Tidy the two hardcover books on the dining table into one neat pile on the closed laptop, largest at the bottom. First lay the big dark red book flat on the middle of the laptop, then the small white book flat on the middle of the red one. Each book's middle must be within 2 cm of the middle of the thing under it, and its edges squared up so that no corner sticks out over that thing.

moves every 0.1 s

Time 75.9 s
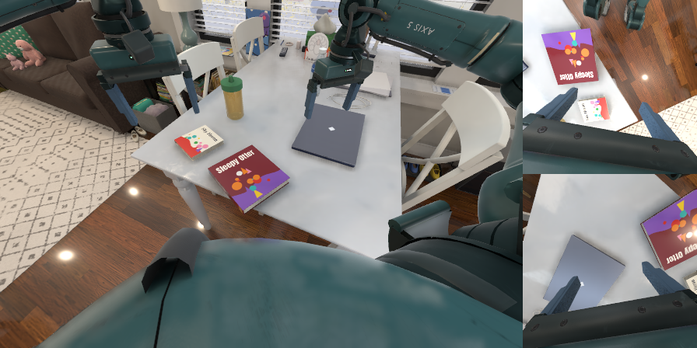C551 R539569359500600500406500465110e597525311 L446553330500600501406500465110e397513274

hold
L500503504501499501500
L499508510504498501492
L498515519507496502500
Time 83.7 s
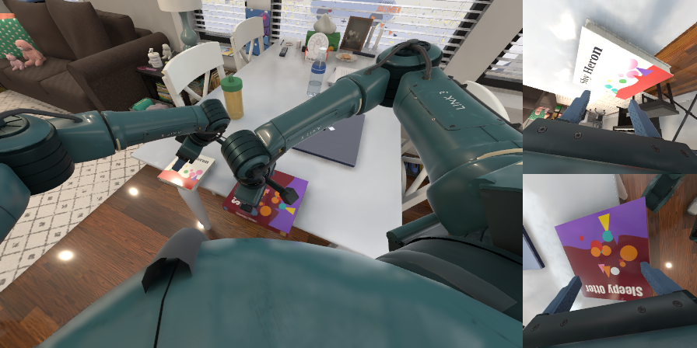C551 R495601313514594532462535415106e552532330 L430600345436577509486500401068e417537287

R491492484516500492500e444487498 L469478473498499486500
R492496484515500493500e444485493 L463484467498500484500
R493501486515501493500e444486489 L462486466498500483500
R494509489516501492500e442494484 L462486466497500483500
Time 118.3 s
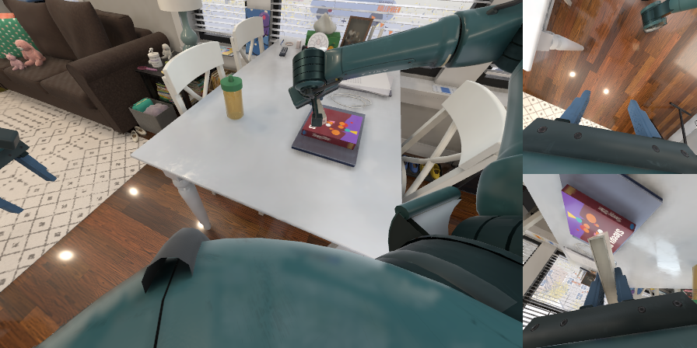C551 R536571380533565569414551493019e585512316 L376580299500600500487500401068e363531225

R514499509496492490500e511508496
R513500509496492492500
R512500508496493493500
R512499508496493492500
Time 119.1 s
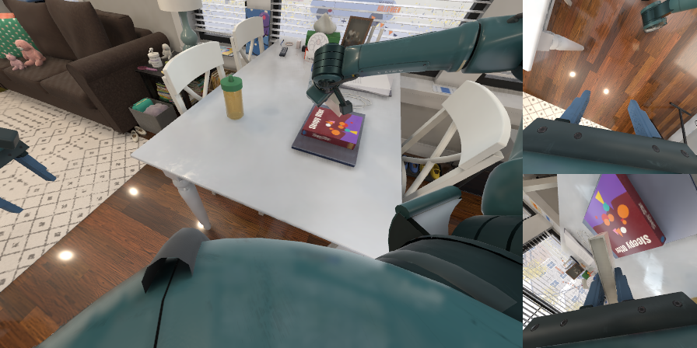C551 R547572388533564569434568468019e592515313 L376580300500600500487500401068e363531225

R507499505499497495500
R502499501500499498500
hold
hold
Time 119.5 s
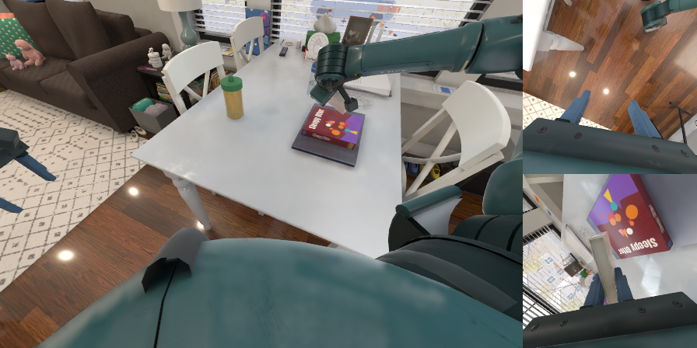C551 R549571389533564569438570465019e592515313 L376580300500600500487500401068e363531225

hold
hold
R504500503499497497500
R508500506498495495500
R510500506497495494500
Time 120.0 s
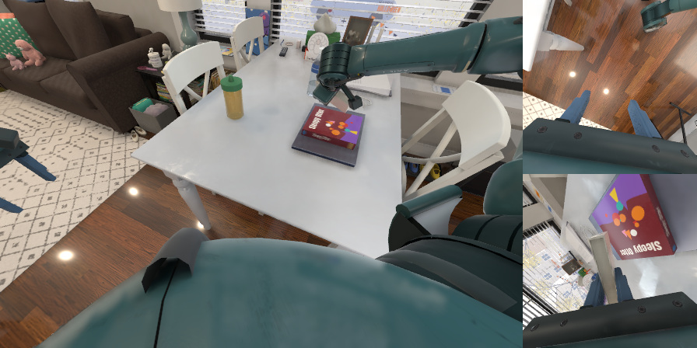C551 R551572391533564569443572460019e593515312 L376580300500600500487500401068e363531225

R509499506497495494500
R509499506497495494500
R509500506497495495500
R508500506497494495500
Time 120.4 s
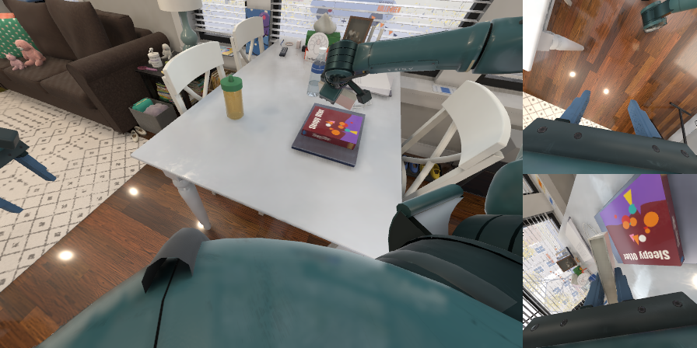C551 R555572394533565569453574452019e594515311 L376580300500600500487500401068e363531225

R508499506497495494500
R508500506498495494500
R508501506498495494500
R509503505499495494500
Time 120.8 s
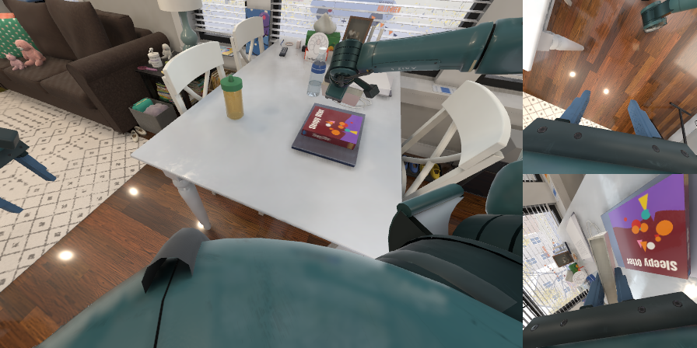C551 R559572396533565569464576446019e595515311 L376580300500600500487500401068e363531225

R509506505499495494500
R508515505499496495500
R505522504500497496500
R503522502
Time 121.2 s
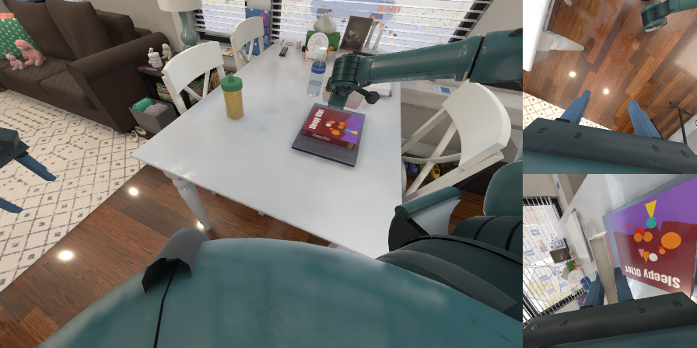C551 R562580398534563570472578443019e595518311 L376580300500600500487500401068e363531225

R501515500500499499500
R500507500
R499502500
hold
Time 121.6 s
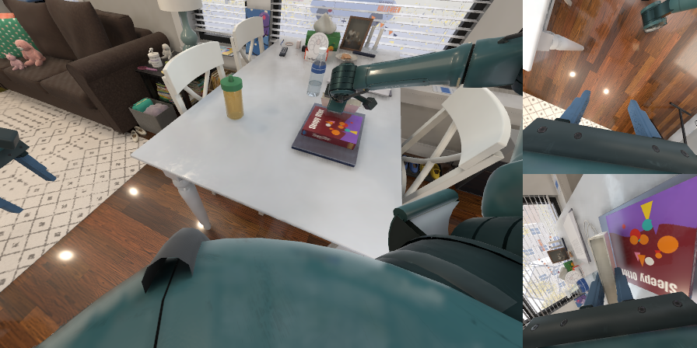C551 R562583398534563570473578443019e594519312 L376580300500600500487500401068e363531225

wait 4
R500498500
hold
hold
hold
R499502498
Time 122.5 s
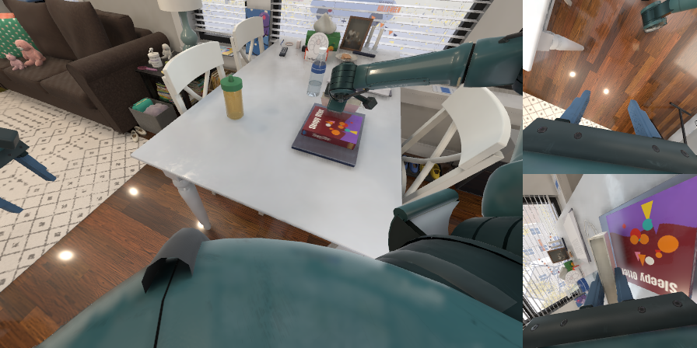C551 R562583399534563570473578443019e594519312 L376580300500600500487500401068e363531225

R498504496500500500508
R498505495
R499505495500499500523
R499505496
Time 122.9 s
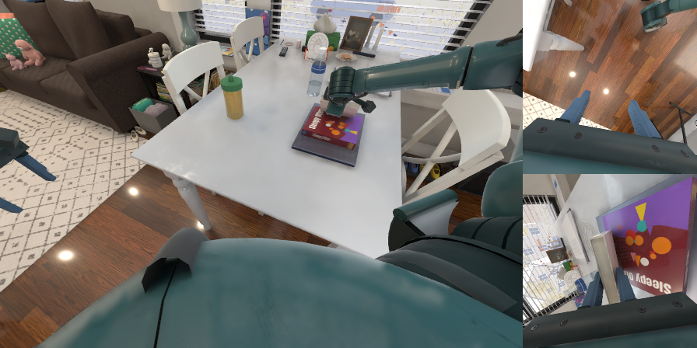C551 R561585397533563570473577443028e595520312 L376580300500600500487500401068e363531225

R499505497500500500523
R498507497
R498509496
R498513495
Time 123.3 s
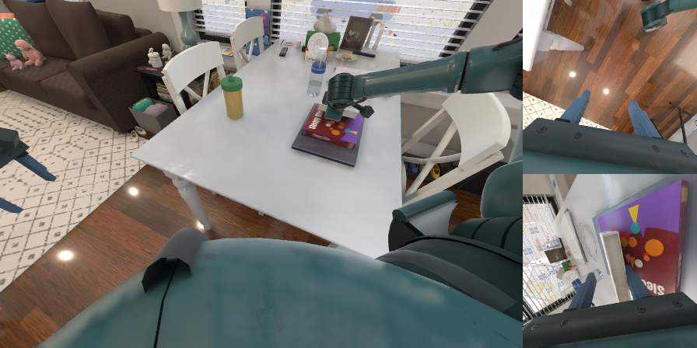C551 R561588395533563570473577443051e595521312 L376580300500600500487500401068e363531225

R497516494
R496517492
R495516489e500511502
R494509486
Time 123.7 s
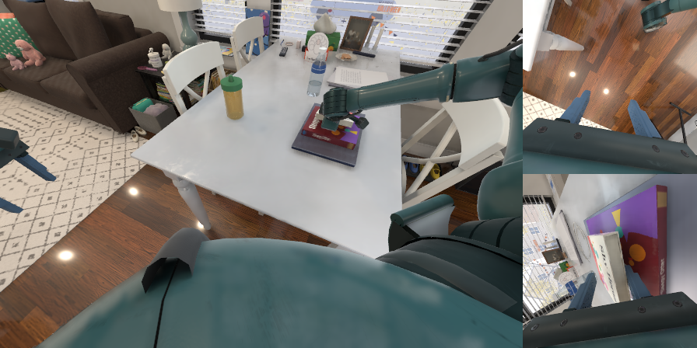C551 R559595391533563570473577443051e594524313 L376580300500600500487500401068e363531225

R493501484
R492492484
R492485484500500500509
R493473485
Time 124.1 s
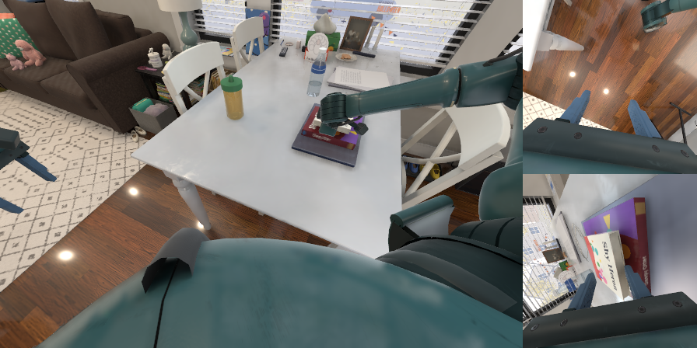C551 R556593384533563570473578443056e596524312 L376580300500600500487500401068e363531225

R493464486500500500518
R493464486
R493469486500501500519
R494475486
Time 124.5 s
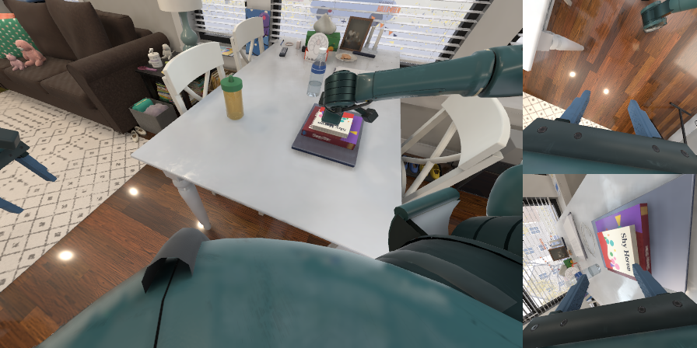C551 R553578378533563570473578443083e599520308 L376580300500600500487500401068e363531225

R494479487500500500519
R494481487
R494482487500500499514
R494484489
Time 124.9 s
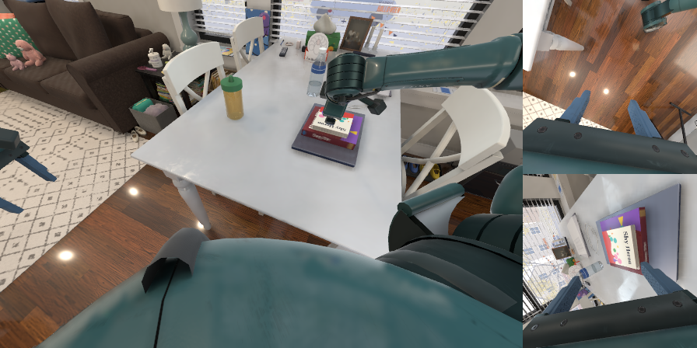C551 R550569372533563570473578443110e600517306 L376580300500600500487500401068e363531225

R495487492
R497493495
hold
hold
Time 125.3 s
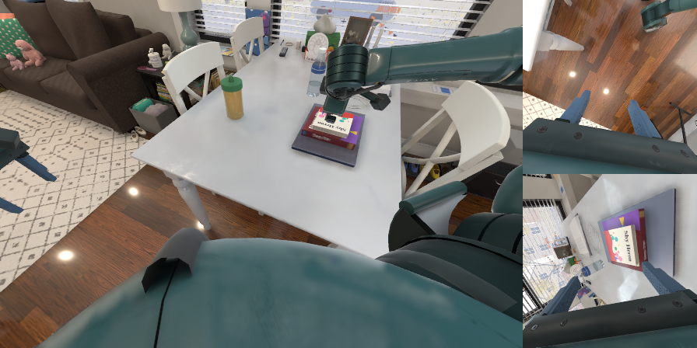C551 R549565369533563570474578443110e600516306 L376580300500600500487500401068e363531225

hold
hold
hold
hold
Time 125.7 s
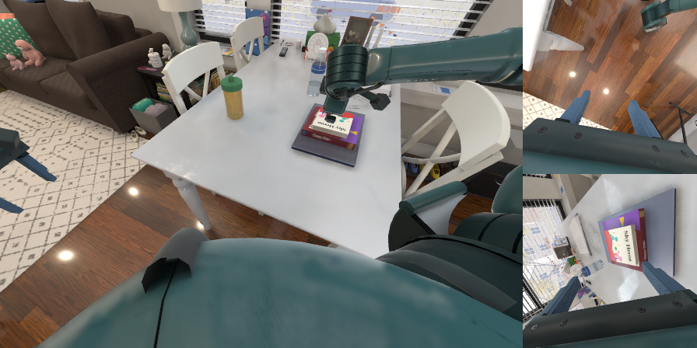C551 R549565370533563570474578443110e600516306 L376580300500600500487500401068e363531225

hold
hold
hold
hold
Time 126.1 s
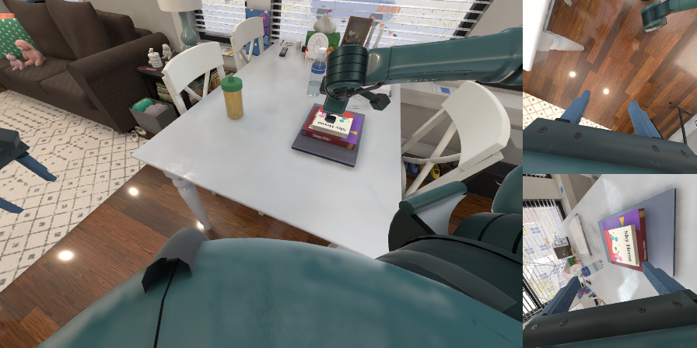C551 R549565370533563570474578443110e600516306 L376580300500600500487500401068e363531225

done
